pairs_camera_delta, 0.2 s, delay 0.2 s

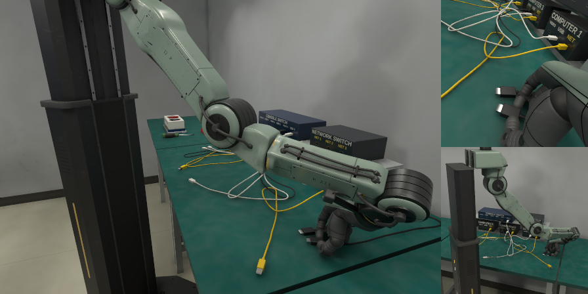R 242 239 609, -32 88 36, 25 -28 92, 5, tips 24 38 128, 25 72 130, 8 52 78, -13 50 70. Base. Camera 1211, -2 -95 -30

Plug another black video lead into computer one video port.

position x=-1 y=-3 z=+0 rotation rx=-0.1 ry=+1.5 rz=+0.2 grip=-5 thumb thumb_x=+1 thumb_y=+23 thumb_z=-12 index index_x=+4 index_y=-22 index_z=-13 middle middle_x=+0 middle_y=+2 middle_z=-2 ring ring_x=+0 ring_y=+2 ring_z=-3 | base forward=+0 left=+0 turn_left=+0.0
